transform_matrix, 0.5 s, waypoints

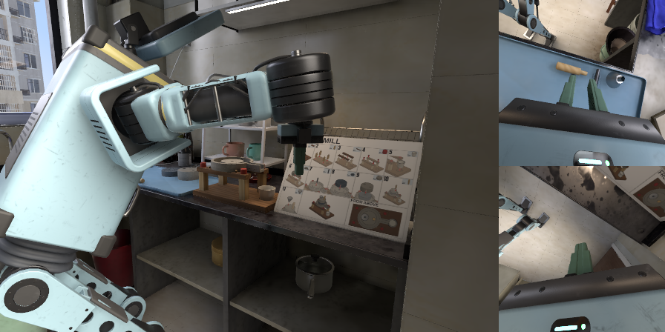R 433 -354 201, 1 -1 -100, 85 -52 1, 0. L 332 587 120, -53 -15 -84, -31 95 2, 24. Base. Camera -155 -873 363, 62 76 -19, 78 -63 1
right matrix: 0.524 0.852 0.012 0.433 0.852 -0.524 -0.005 -0.354 0.002 0.013 -1.000 0.201; gripper: 0.000
left matrix: -0.793 -0.309 -0.525 0.332 -0.272 0.951 -0.149 0.587 0.545 0.025 -0.838 0.120; gripper: 0.024
base: 0.000 0.000 0.000

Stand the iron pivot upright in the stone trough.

left matrix: -0.757 -0.267 -0.596 0.310 -0.212 0.964 -0.163 0.639 0.618 0.003 -0.786 0.061
